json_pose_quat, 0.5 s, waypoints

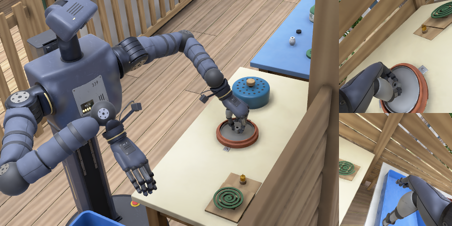R 534 -113 255, 0 0 -100, 100 0 0, 96, tips 15 -12 123, 21 106 124, 4 106 125, -13 107 122, -28 104 102. L 409 430 33, 0 0 -100, -98 -21 0, 8, tips 15 -31 124, 15 -63 125, 6 -45 62, -10 -43 56, -22 -42 51. Base. Camera 1453 -654 1290, -64 47 -61, 65 75 -11
{"right": {"position": [0.534, -0.113, 0.255], "rotation": [0.000, 0.707, 0.707, 0.000], "gripper": 0.096, "thumb": [0.015, -0.012, 0.123], "index": [0.021, 0.106, 0.124], "middle": [0.004, 0.106, 0.125], "ring": [-0.013, 0.107, 0.122], "little": [-0.028, 0.104, 0.102]}, "left": {"position": [0.409, 0.430, 0.033], "rotation": [0.001, 0.778, -0.629, 0.000], "gripper": 0.008, "thumb": [0.015, -0.031, 0.124], "index": [0.015, -0.063, 0.125], "middle": [0.006, -0.045, 0.062], "ring": [-0.010, -0.043, 0.056], "little": [-0.022, -0.042, 0.051]}, "base": [0.000, 0.000, 0.000]}

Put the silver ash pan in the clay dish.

{"left": {"position": [0.409, 0.429, 0.047], "rotation": [0.001, 0.777, -0.630, 0.000], "gripper": 0.017, "thumb": [0.015, -0.024, 0.124], "index": [0.015, -0.070, 0.125], "middle": [0.006, -0.044, 0.067], "ring": [-0.010, -0.041, 0.060], "little": [-0.022, -0.041, 0.055]}}
